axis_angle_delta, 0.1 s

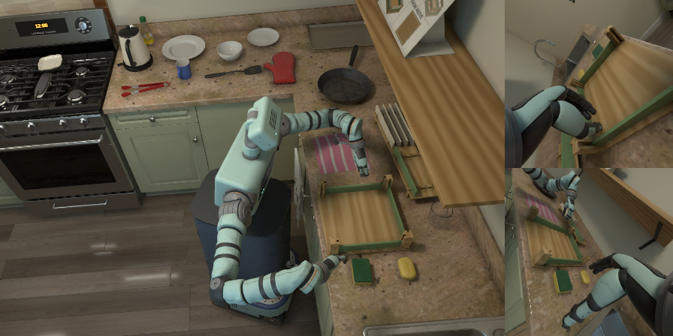R 450 -354 1142, 11 19 -98, 51 83 22, 81, tips 13 -10 103, 18 89 104, 3 90 105. L 462 161 1051, 15 7 -99, -55 83 -2, 15, tips 13 -25 104, 18 -53 105, 4 -53 105. Base. Camera 508 -1023 2421, -27 60 -76, 94 34 -7

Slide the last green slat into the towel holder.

right position: 0.0 0.0 0.0; rotation: -0.96 0.27 0.11 0.1; thumb: 0.0 0.0 0.0; index: 0.0 0.0 0.0; middle: 0.0 0.0 0.0
left position: 1.9 1.4 0.1; rotation: -0.01 0.09 1.00 8.5; gripper: 1.5; thumb: 0.0 0.0 0.0; index: 0.0 0.0 0.0; middle: 0.0 0.0 0.0
base: 0.0 0.0 0.0
